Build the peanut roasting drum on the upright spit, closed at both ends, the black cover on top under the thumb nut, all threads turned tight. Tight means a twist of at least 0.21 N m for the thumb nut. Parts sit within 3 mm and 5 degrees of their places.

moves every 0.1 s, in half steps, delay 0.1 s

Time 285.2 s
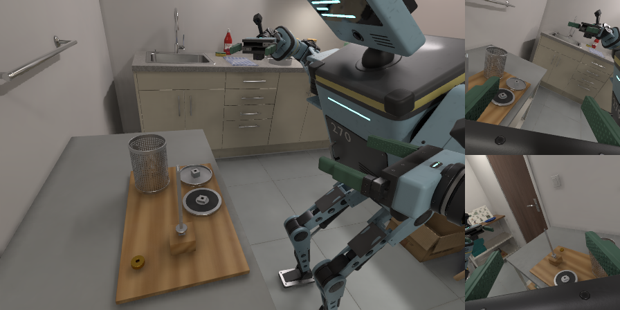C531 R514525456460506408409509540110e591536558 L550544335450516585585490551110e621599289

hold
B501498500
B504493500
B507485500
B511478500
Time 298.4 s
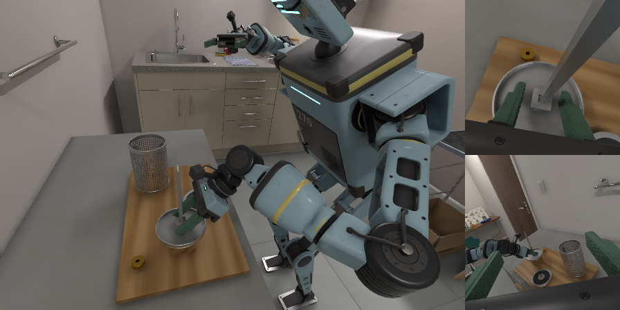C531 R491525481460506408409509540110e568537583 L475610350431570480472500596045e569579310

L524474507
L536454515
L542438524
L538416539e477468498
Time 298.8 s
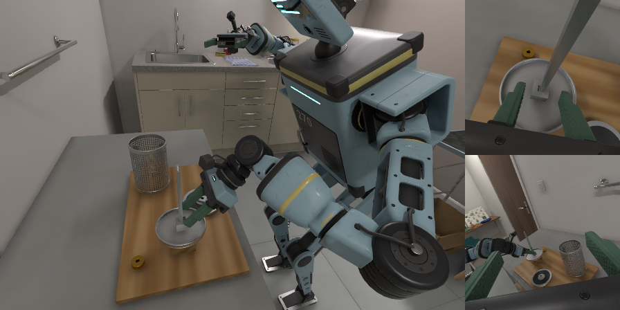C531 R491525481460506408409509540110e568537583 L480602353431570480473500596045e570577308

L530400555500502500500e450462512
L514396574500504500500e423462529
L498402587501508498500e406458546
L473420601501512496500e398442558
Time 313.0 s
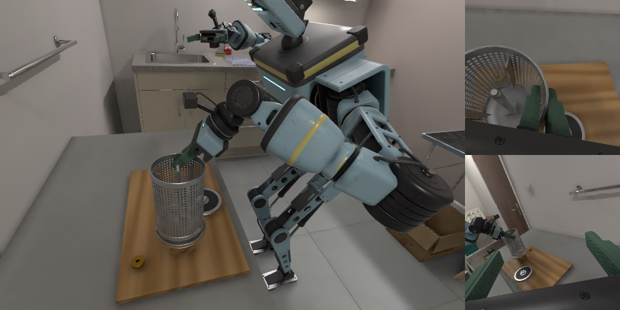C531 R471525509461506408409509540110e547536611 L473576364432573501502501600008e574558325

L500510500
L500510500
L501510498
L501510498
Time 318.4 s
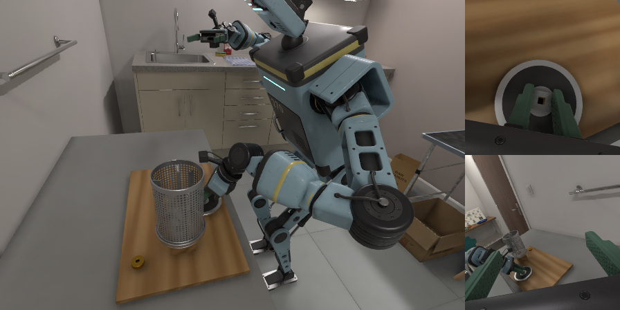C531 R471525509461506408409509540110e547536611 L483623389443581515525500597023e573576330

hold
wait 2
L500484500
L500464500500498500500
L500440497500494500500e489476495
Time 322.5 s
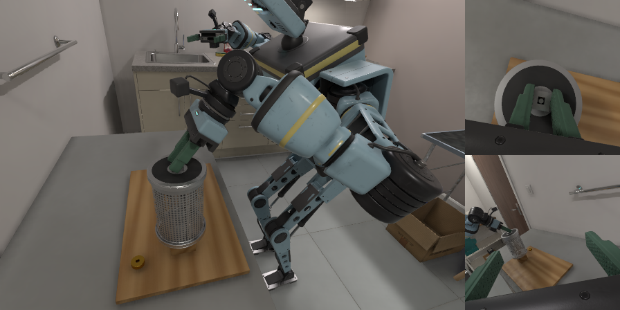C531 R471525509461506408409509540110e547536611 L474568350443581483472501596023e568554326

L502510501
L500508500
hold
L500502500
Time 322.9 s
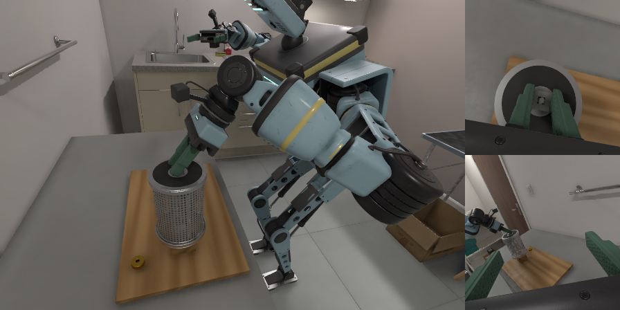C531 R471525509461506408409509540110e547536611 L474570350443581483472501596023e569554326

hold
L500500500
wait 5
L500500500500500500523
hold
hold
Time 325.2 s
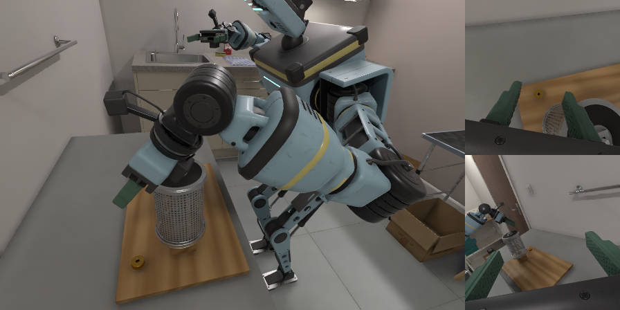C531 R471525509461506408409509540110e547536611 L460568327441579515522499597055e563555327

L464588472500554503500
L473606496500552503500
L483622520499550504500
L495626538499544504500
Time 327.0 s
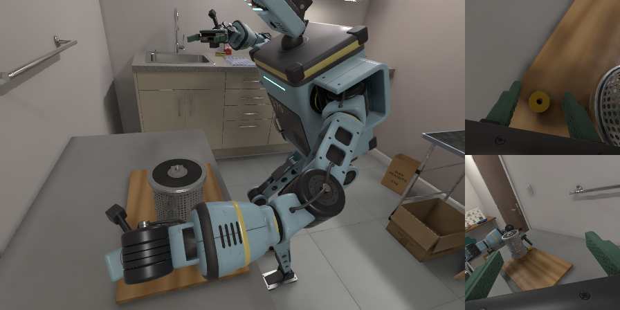C531 R471525509461506408409509540110e547536611 L453620336463577553582500557055e544575339

L498524499500500500460
L498514499
hold
hold
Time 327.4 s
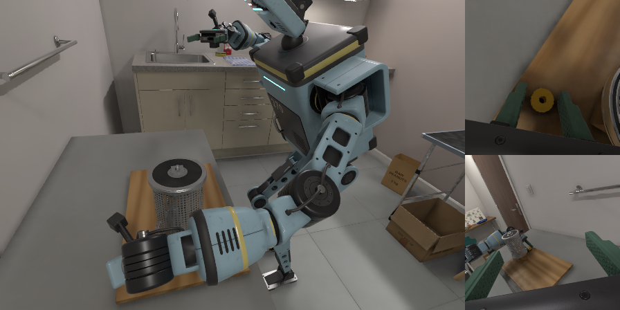C531 R471525509461506408409509540110e547536611 L453624336463577553582500557042e543577340

hold
hold
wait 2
L501486498
L502468497
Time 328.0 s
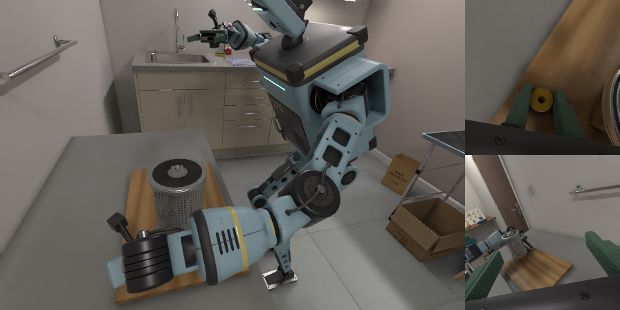C531 R471525509461506408409509540110e547536611 L453624336463577553582500557029e543577340

L503446492502498501500
L506428485502496501500
L508408474500494500500
L513394465500492500500
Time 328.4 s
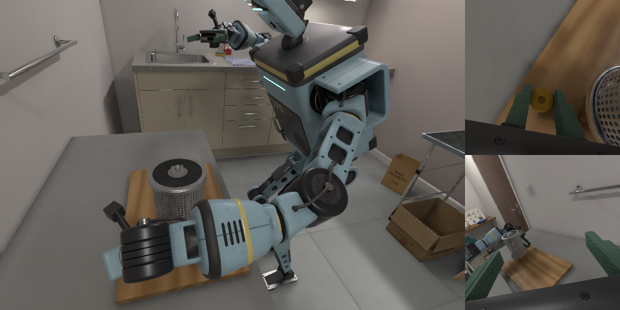C531 R471525509461506408409509540110e547536611 L454614334462576552581500559029e545573338

L515388462500492500500
L515384462500492500500
L515384462500490500500
L517384465500488500500
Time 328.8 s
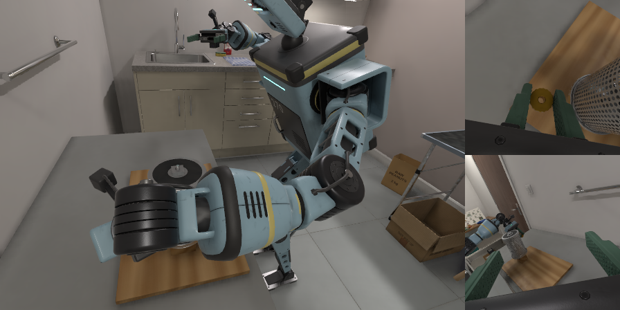C531 R471525509461506408409509540110e547536611 L457590326459576550577500563029e546562334

L522384479500478500500
L526388494500466500500
L527416514500458500500
L525448534500456500500
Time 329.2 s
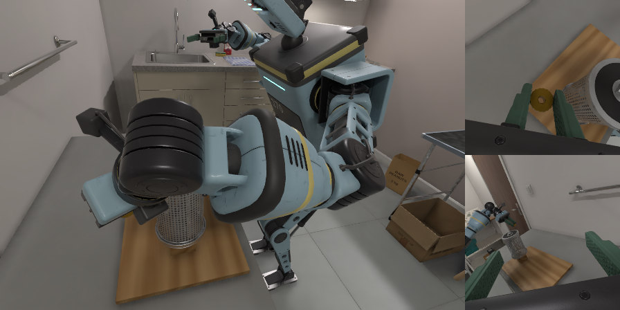C531 R470525509461506408409509540110e547536611 L461565321451577542565500576029e552553330

L525466544501454498500
L526476553503450500500
L528492564502446501500
L528504571500444500500
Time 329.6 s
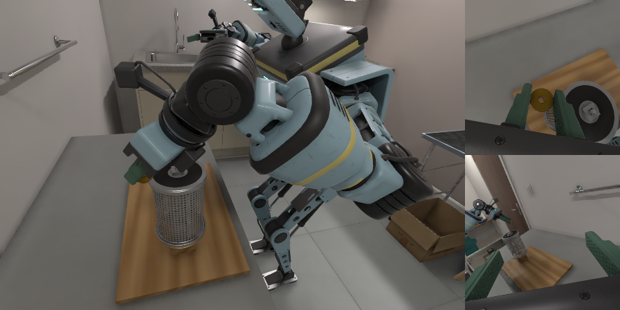C531 R471525509461506408409509540110e547536611 L467557330440577522535500594029e567553326

L527510570500450500500
L522514562502456501500
L517518549503466500500
L511518532501476498500e498498499
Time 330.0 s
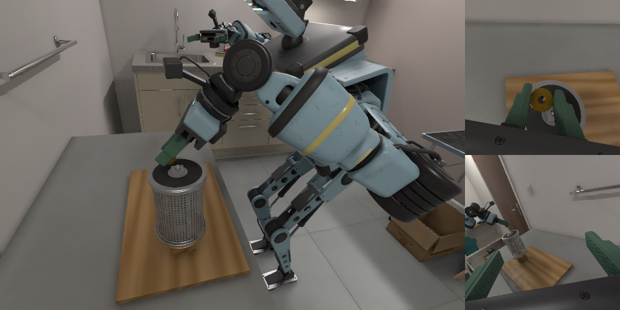C531 R471525509461506408409509540110e547536611 L472559345435576498498501600029e574552325

L506522519500486500500
L505522511500492500500
L504516505
hold
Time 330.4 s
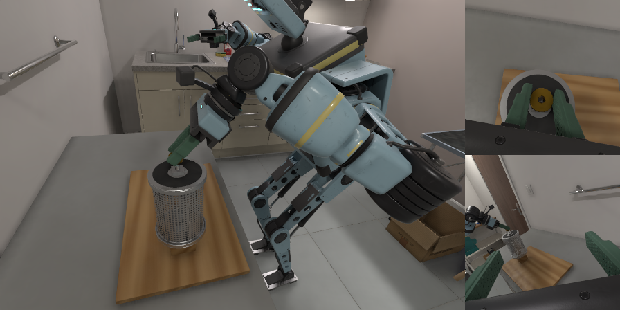C531 R471525509461506408409509540110e547536611 L474563350436576490486500599029e574552325

hold
hold
L499502502
L500506503
L500510503501500498500
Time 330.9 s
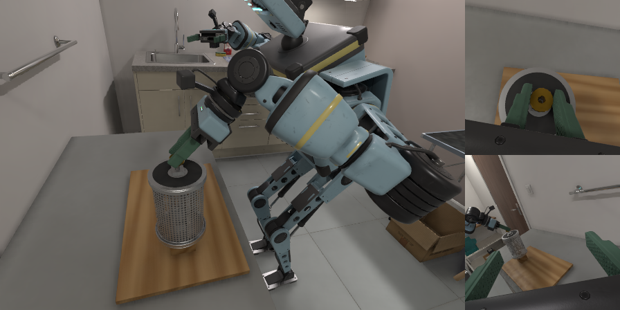C531 R471525509461506408409509540110e547536611 L474564350436576490485500599029e574553325

L499510502
L499508502
L500508500
L500500500
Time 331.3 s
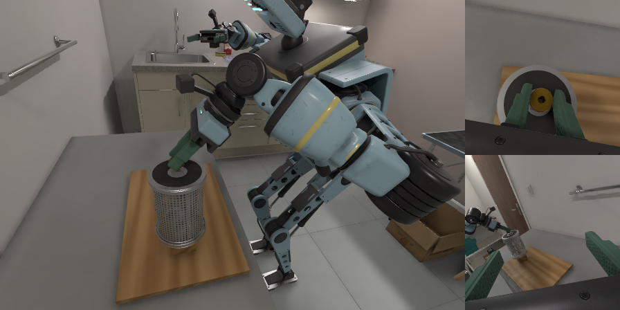C531 R471525509461506408409509540110e547536611 L474566351437577490485500599029e574553325

hold
hold
hold
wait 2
L499500502502512501500
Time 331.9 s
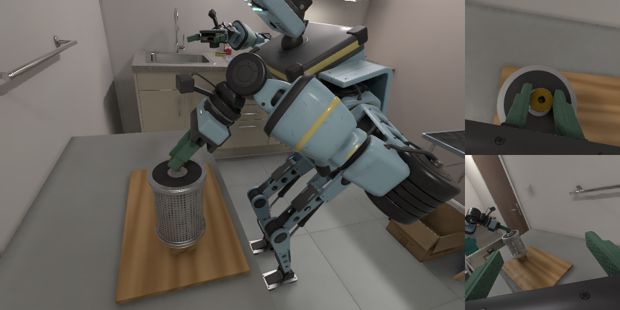C531 R471525509461506408409509540110e547536611 L474566351437577491485500599029e574553325

L499500502502526501500
L499500502502534501500
L499502504502540501500
L499502504502544501500
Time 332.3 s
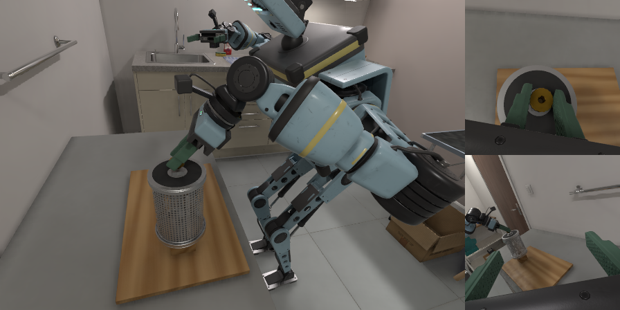C531 R471525509461506408409509540110e547536611 L474566351436577501501500600029e576553325

L499502504502544501500
L499502504500544500500
L499502504500542500500
L500502503502536501500
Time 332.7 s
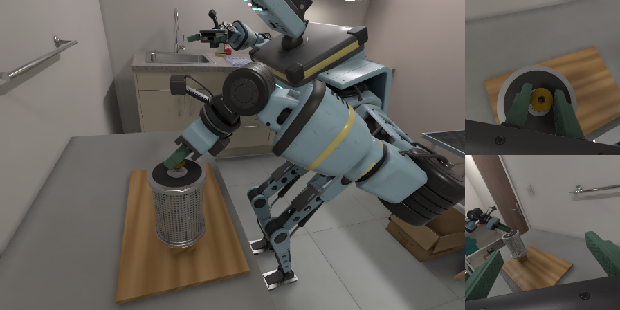C531 R471525509461506408409509540110e547536611 L474566352439577521533500594029e577554325

L500500503502530501500
L500498503500518500500
L500494503
L500494500
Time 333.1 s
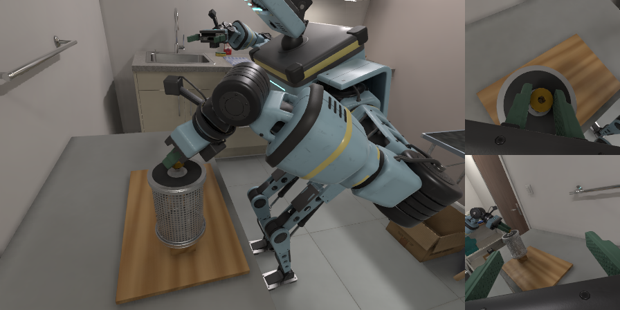C531 R471525509461506408409509540110e547536611 L475566352445576534553500585029e575555325

hold
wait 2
L502496501500500500526
L502500501500498500500
L501500498499490494500
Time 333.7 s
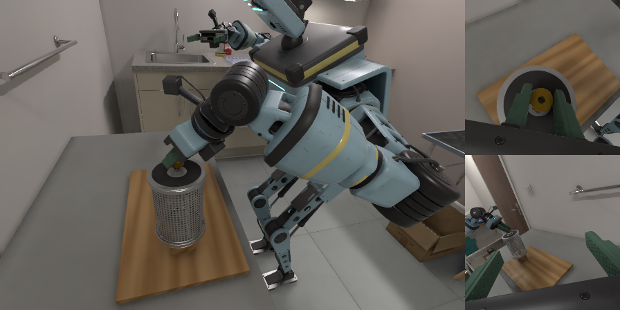C531 R470525509461506408409509540110e547536611 L474566352446577534553500585029e575555325

L502502497500480486500
L501504498500468476500
L501508498500454466500
L502508497499440456500
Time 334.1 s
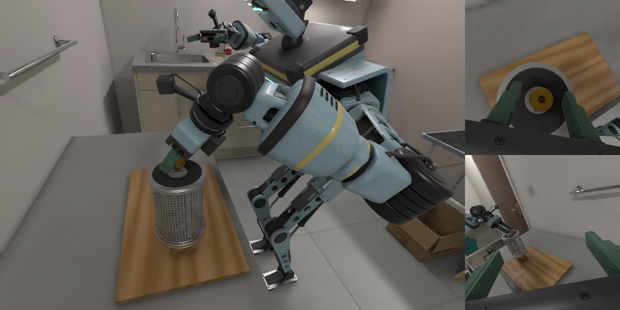C531 R471525509461506408409509540110e547536611 L475566352450584524535494593055e572554325

L503508495500432448500e422478516
L504506498501426447500e422474521
L504504501500422448500e427462524
L506504502501418457500e446442521
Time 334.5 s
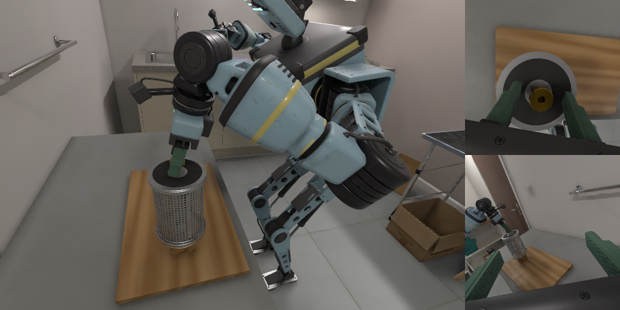C531 R471525509461506408409509540110e547536611 L475567351477597505481490598055e556550329

Re500502500 L506500502501412467500e472428515
L504500501503410478500e488438514
L503498500504408488500
L500500500502406494500
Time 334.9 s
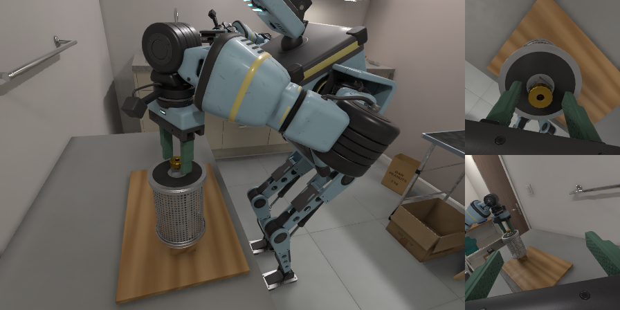C531 R471525509461506408409509540110e547537611 L476568351498600500424499565055e549537332

L500500500501406498500
L500502500500406500500e503494500
L500500500500406500500
L500500500500408500500
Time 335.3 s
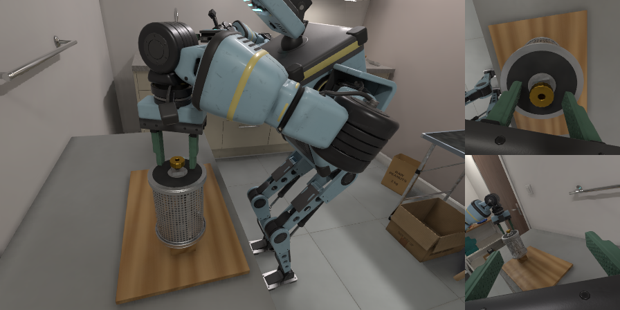C531 R471525509461506408409509540110e547537611 L476568351500600500400500500055e548536333

L500502500500412500500
L500500500500422500500
L500500500500434500500
L500500500500450500500
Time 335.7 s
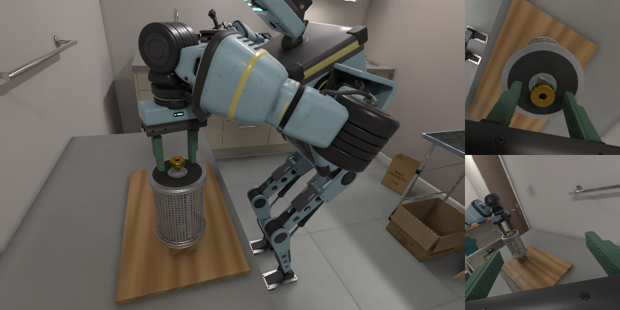C531 R471525509461506408409509540110e547537611 L476568351500600499418499442055e548535333

L500500500500468500500
L500500500500484500500e502490501
hold
hold
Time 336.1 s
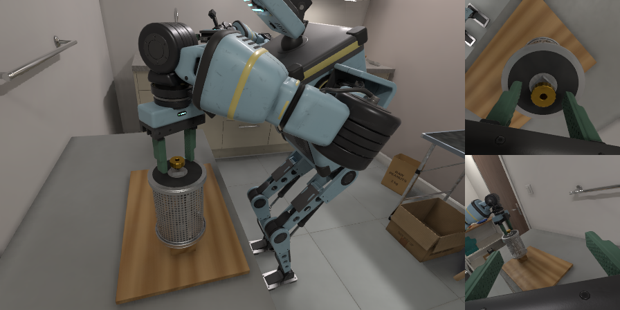C531 R471525509461506408409509540110e547537611 L476568351500600499432499426055e548534333

hold
L501500498503500500461
L502498497503504500500
L502498497501530498500
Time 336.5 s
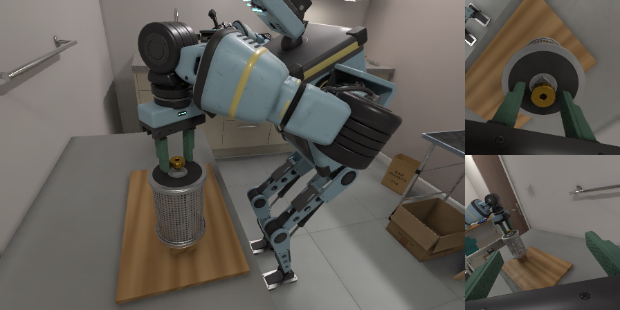C531 R471525509461506408409509540110e547537611 L477568351500600500432500427039e548534333

L503498500500560500500
L502500501500588500500
L501500498500604500500
L500500500500612500500
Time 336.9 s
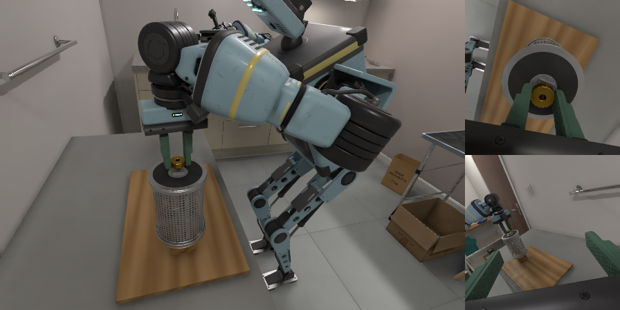C531 R471525509461506408409509540110e547537611 L477568350500600500405501469028e549535333

L500500500500614500500
L500500500500614500500e500500500
L500500500500612500500
L500500500500612500500e507486500
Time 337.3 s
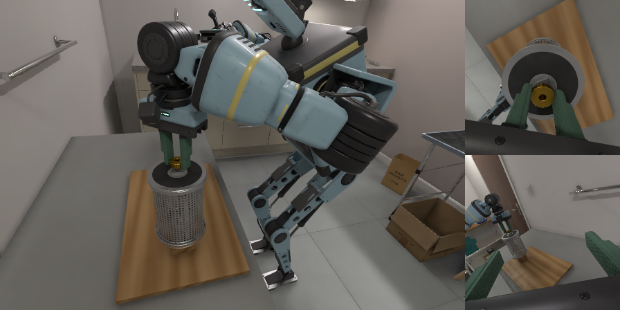C531 R471525509461506408409509540110e547537611 L477568350501600500413501550028e548536333

L500500500500614500500
L500500500502614501500
L500500500502608501500
L500500500500582500500e503498500
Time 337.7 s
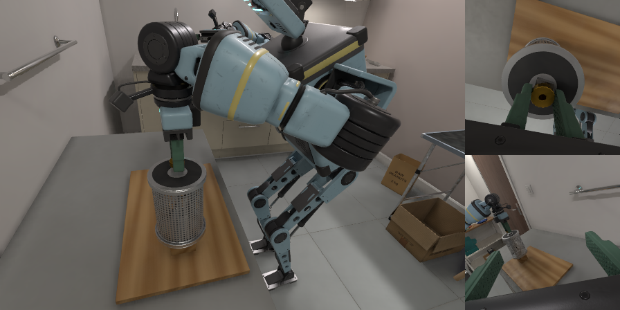C531 R471525509461506408409509540110e547537611 L477568350501600499479501598028e548535333

L500500500500554500500
L500500500500540500500
L500500500500538500500
L500500500500538500500
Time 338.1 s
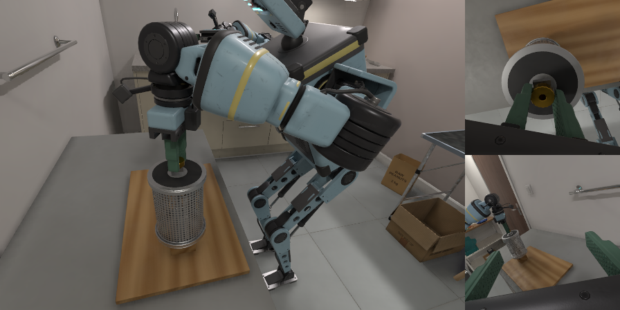C531 R471525509461506408409509540110e547537611 L477568350500600499521501598028e548535333

L500500500500542500500
L500500500500568500500
L500500500500596500500
L500500500500608500500e503498500
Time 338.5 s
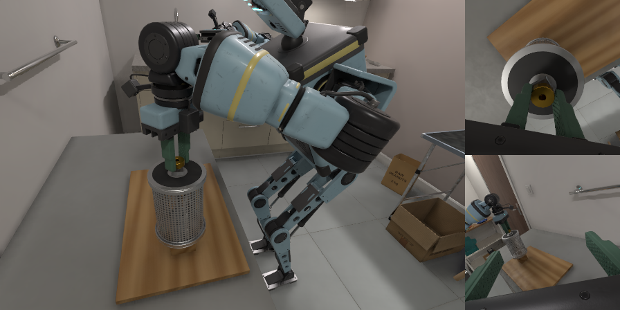C531 R471525509461506408409509540110e547537611 L477568350500600499560501580028e548536333

L500500500502612501500
L500500500502614501500
L500500500500614500500
L499500502500612500500
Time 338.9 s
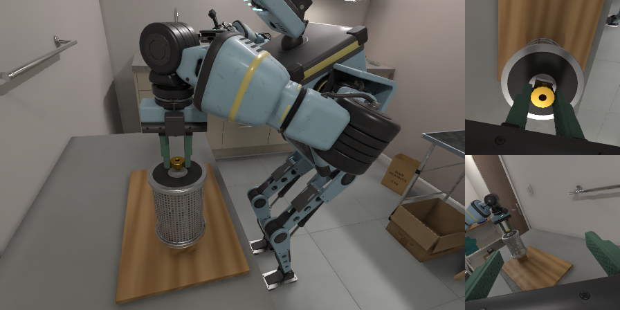C531 R471525509461506408409509540110e547537611 L477568350499600500600501509028e549536332

L499500502500612500500
L502500501500614500500e503498500
L502500501500614500500
L500500500500612500500
